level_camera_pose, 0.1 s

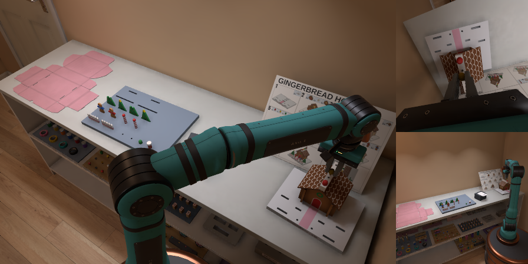R 369 767 563, 0 100 0, -78 0 62, 14. Camera 959, -3 72 69, 100 5 0
R592692391500600500422500562014

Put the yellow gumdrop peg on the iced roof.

R592692391500600500422500562000
